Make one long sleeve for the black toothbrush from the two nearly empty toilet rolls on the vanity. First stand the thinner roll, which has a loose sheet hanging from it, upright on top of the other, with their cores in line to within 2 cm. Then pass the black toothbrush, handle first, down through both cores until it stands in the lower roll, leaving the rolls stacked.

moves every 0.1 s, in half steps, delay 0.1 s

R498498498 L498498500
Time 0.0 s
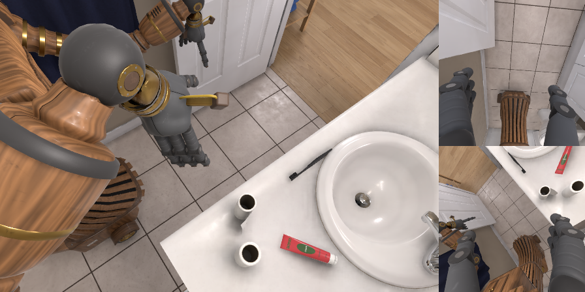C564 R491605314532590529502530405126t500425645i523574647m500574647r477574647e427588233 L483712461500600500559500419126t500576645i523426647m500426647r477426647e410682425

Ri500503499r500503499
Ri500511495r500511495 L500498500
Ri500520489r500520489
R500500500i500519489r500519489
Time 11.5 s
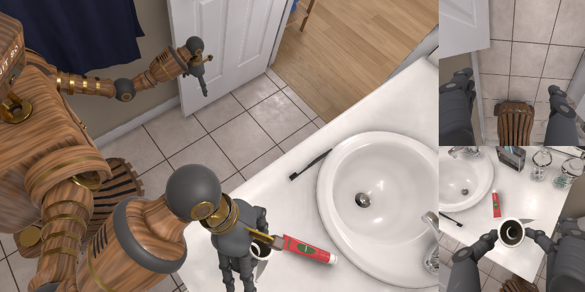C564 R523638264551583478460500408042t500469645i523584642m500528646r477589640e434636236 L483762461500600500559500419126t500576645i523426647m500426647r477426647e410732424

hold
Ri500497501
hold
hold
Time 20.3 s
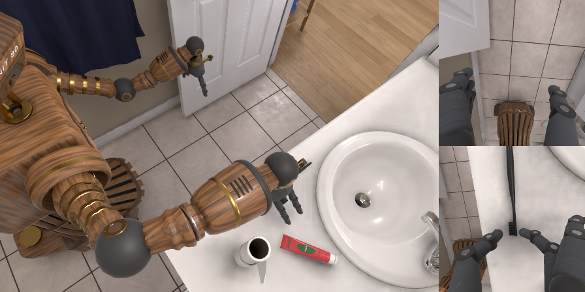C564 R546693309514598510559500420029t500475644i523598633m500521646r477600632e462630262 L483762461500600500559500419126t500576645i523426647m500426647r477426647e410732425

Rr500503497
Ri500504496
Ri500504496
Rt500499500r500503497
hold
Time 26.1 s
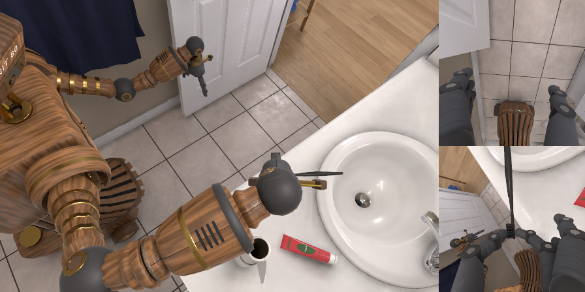C564 R541656307525586545503545411012t500484644i523578645m500513646r477580644e450630250 L483762461500600500559500419126t500576645i523426647m500426647r477426647e410731425

R495456493523526507500
R497456492523526507500
R497458492525526506500
R497458492525526506500
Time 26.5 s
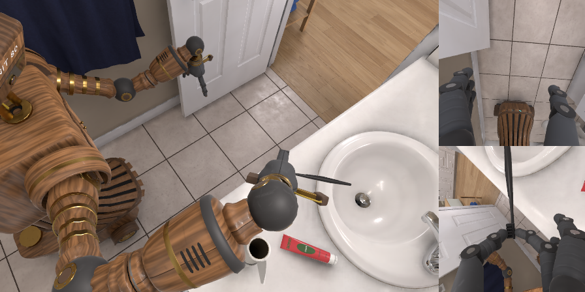C564 R540645306532578554483561423012t500484644i523578645m500513646r477578645e447632246 L483762461500600500559500419126t500576645i523426647m500426647r477426647e410731425

R497458490525526506500
R496456488525526506500
R496458488526526508500
R499460490526524508500
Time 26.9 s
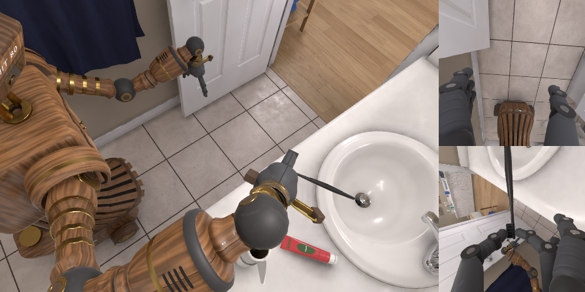C564 R540636303540568561465573441012t500484644i523578645m500513646r477578645e444635242 L483762460500600500559500419126t500576645i523426647m500426647r477426647e410732424

R499458490526524508500
R496456486526524510500
R493456483528524510500
R493458481527524508500
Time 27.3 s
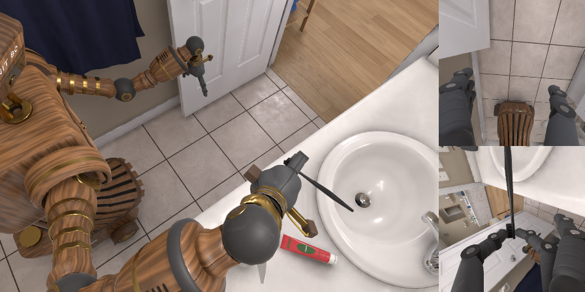C564 R539626301547559566450579465012t500484644i523578645m500513646r477578645e442636240 L483762461500600500559500419126t500576645i523426647m500426647r477426647e410732425

R491458479526524508500
R489456477526524510500
R488456475528522510500
R488458473528522510500
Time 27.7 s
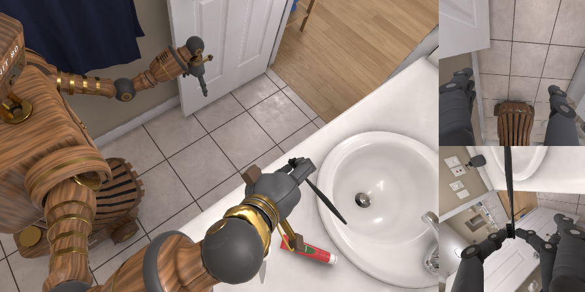C564 R538617297556548567440580492012t500484644i523578645m500513646r477578645e439639236 L483762461500600500559500419126t500576645i523426647m500426647r477426647e410732425

R486458472528522510500
R484458472528522510500
R481458470526522510500
R481458466528522510500
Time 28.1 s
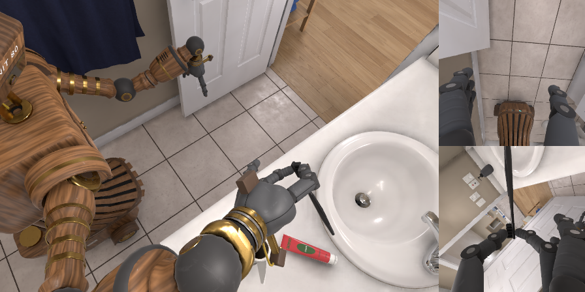C564 R535607291564538567435573520012t500484644i523578645m500513646r477578645e436642233 L483762461500600500559500419126t500576645i523426647m500426647r477426647e410732425

R479460465528522510500
R478464463528522512500
R478466463528522512500
R476468463528520510500
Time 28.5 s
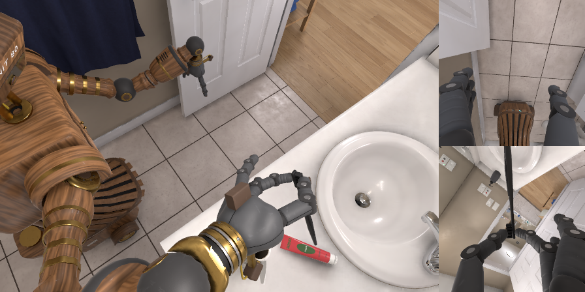C564 R531598283572530562435560546012t500484644i523578645m500513646r477578645e432644231 L483762461500600500559500419126t500576645i523426647m500426647r477426647e410732425

R476472463528520510500
R478476461528520512500
R478480463528520512500 L500498500
R479482465526518512500
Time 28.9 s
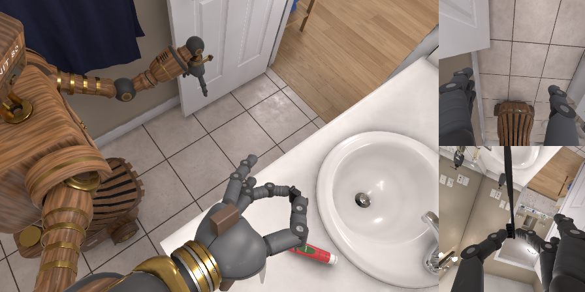C564 R526592274579524556439542568012t500484644i523578645m500513646r477578645e429646229 L482762461500600500559500419126t500576645i523426647m500426647r477426647e410732425

R489490479517512508500 L500500500
L500502498
R500500500
L502498500
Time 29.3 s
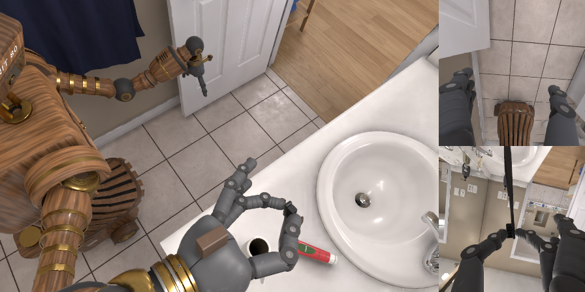C564 R523590269583521552444529578012t500484644i523578645m500513646r477578645e427648227 L482762461500600500559500419126t500576645i523426647m500426647r477426647e410732424

hold
R498500498502500502500
R494498487513508506500 L496500501
R488496475524516511500
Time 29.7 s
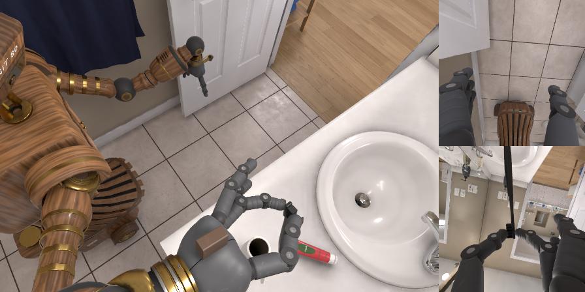C564 R523590269583521552444528578012t500484644i523578645m500513646r477578645e427648227 L483762461500600500559500419126t500576645i523426647m500426647r477426647e410731425

R488498473526516512500
R491502477524514513500 L500498500
R496504484520512511500
R499504492515510508500
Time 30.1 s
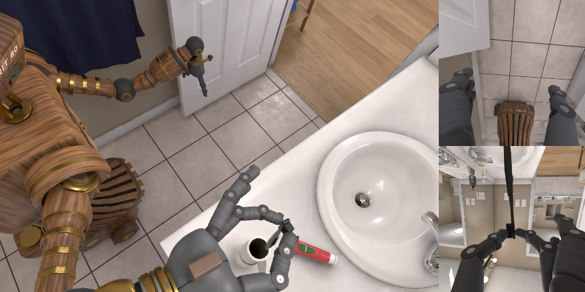C564 R521590264587519546452508587012t500484644i523578645m500513646r477578645e427651226 L483762461500600500559500419126t500576645i523426647m500426647r477426647e410732424

R499502496509504505500
hold
hold
hold
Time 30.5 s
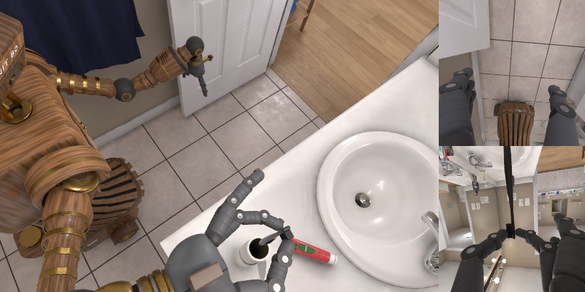C564 R521590262588520544455500590012t500484644i523578645m500513646r477578645e427653225 L483762461500600500559500419126t500576645i523426647m500426647r477426647e410732425

R500502500 L500502500
R500510500e500510500 L500510500e500510500
R500520500e498520500 L500520500e500522500
R500530500e496528501 L500530500e500532500
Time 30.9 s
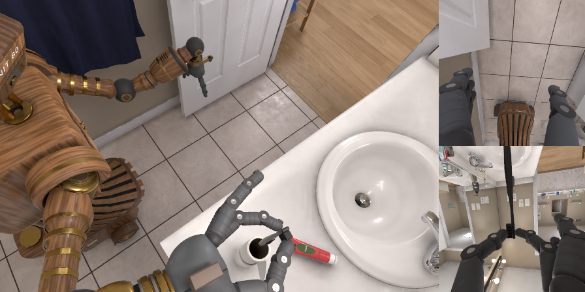C564 R521592262588520544455500590012t500484644i523578645m500513646r477578645e428654225 L483764461500600500559500419126t500576645i523426647m500426647r477426647e410732425

R498538500e500540500 L500538500e500540500
R498548500e508552497 L500548500e498544498
R500550500e510556497 L500550500e498544498
R500546500e508550499 L500546500e498544498
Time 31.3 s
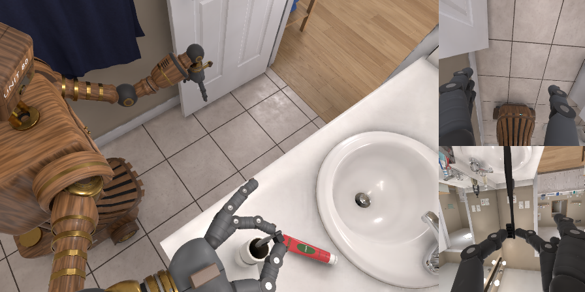C564 R521602262588519544455500589012t500484644i523578645m500513646r477578645e428663225 L483773461500600500559500419126t500576645i523426647m500426647r477426647e410741424

R500538500e500538500 L500538500e500540500
R498536500e498536500 L500536500e500540500
R498540500e500540500 L500540500e500540500
R500542500e500542500 L500542500e500542500
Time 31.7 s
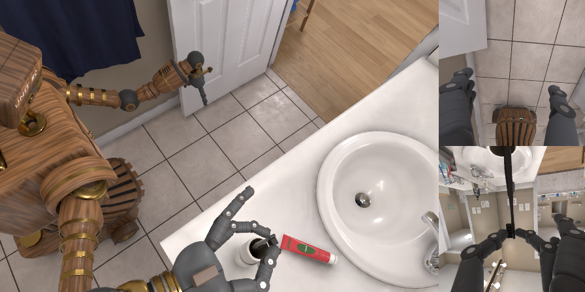C564 R521611262588519544455500590012t500484644i523578645m500513646r477578645e429673225 L483783461500600500559500419126t500576645i523426647m500426647r477426647e410750424

R500540500e500540500 L500542500e500542500
R498536500e498536500 L498536500e500540500
R498538500e498538500 L498536500e500540500
R500540498e498538500 L500538500e500542500
